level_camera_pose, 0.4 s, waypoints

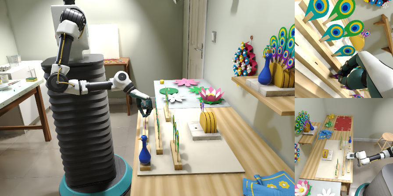R -28 469 1007, 8 92 -39, 100 -7 3, 0, tips 15 40 125, 23 52 126, 7 52 126, -10 40 65, -22 39 59. Base. Camera 1332, -1 35 94, 100 4 0
R493617502508592461600493503000t500500500i500500500m500500500r500500500l500500500 B500500500

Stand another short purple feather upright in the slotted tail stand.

R493614502508592461600493503000t502518492i498491497m499492496r500500496l501501496
